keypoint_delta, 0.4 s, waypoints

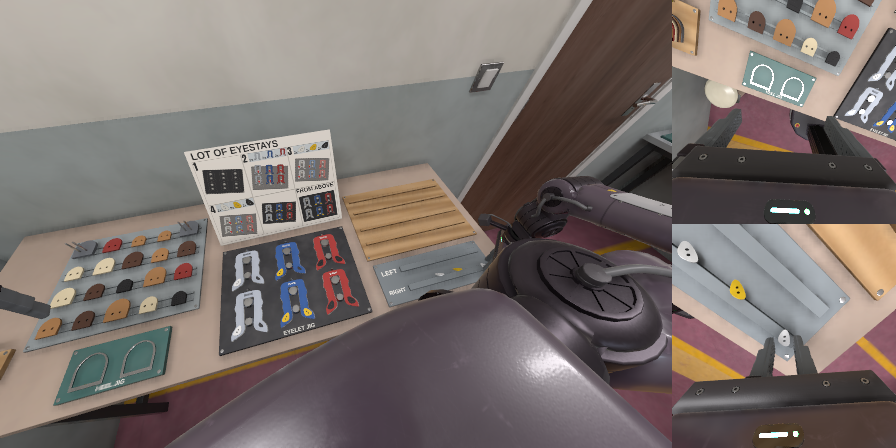R 455 599 309, 0 100 -1, 51 1 86, 24. L -513 358 72, 0 100 0, 85 0 52, 110. Base. Head -31 53. Camera 632, 0 80 60, 100 0 0

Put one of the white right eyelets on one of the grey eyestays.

R499513500 L500500500500500501500500501 B500500500
